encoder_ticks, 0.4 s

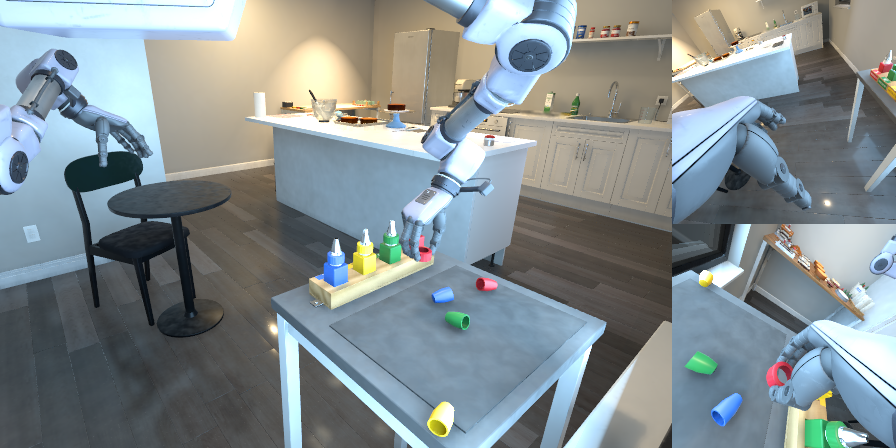R joints -40 64 98 98 -68 -120, 143 -477 979, -1 0 -100, -32 95 0, 31, tips 15 23 124, 22 69 125, 5 70 125, -12 43 56, -28 40 51. L joints 9 12 114 48 -95 -16, 460 194 1146, -18 -26 -95, -77 64 -4, 96, tips 15 12 123, 26 -105 124, 5 -106 125, -16 -106 122, -40 -102 103. Torso joints 713. Base. Camera -582 -148 1347, 92 -17 -37, -18 -98 1
1594,2776,3166,3167,1278,686,31,15,23,124,22,69,125,5,70,125,-12,43,56,-28,40,51,2155,2185,3348,2600,969,1862,96,15,12,123,26,-105,124,5,-106,125,-16,-106,122,-40,-102,103,713,0,0,2048

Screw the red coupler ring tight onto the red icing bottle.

1716,2799,3083,3262,1295,835,16,17,44,119,21,59,123,5,59,121,-12,43,56,-27,40,51,2156,2184,3347,2599,969,1862,96,15,12,123,26,-105,124,5,-106,125,-16,-106,122,-40,-102,103,713,0,0,2048
